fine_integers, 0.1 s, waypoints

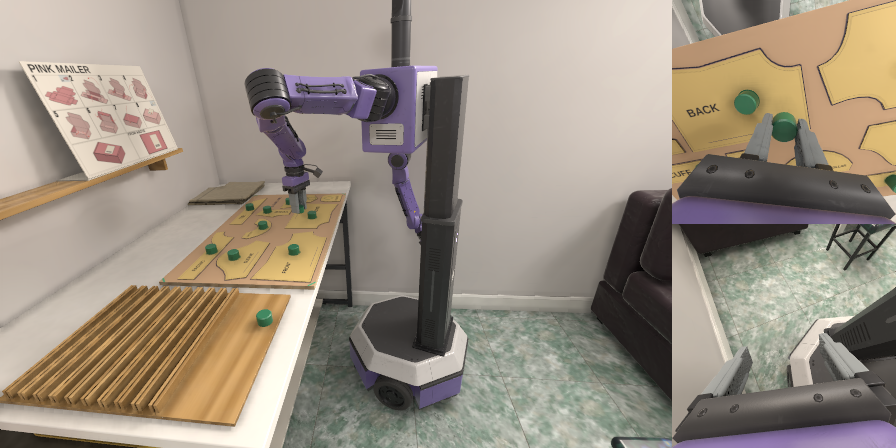R -78 -293 466, -65 14 -75, -1 98 19, 94. L 348 242 876, 0 1 -100, 9 100 1, 33. Base. Camera -273 1137 1286, 43 -81 -41, -89 -44 -7
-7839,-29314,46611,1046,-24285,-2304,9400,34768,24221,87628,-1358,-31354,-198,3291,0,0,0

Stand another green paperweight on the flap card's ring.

-7788,-29324,46586,1047,-24290,-2305,9400,37780,16476,87718,-1178,-31344,-16,2,-1,-3,2
